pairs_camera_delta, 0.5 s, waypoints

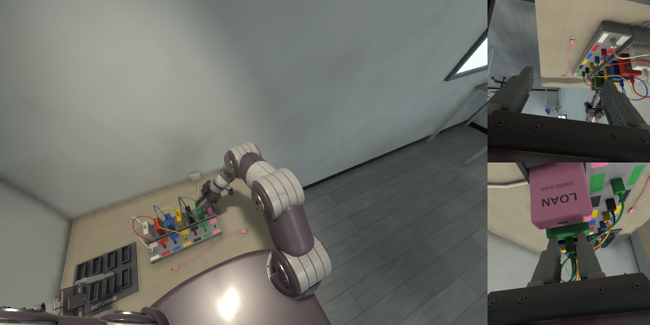R -209 199 861, -65 68 35, 40 69 -60, 26. L -434 423 583, 55 18 82, -46 -75 48, 94. Base. Camera 910, 0 -66 -75

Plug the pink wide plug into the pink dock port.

R: position x=+27 y=-38 z=-26 | L: position x=+0 y=+0 z=+0 | base forward=+0 left=+0 turn_left=+0.0
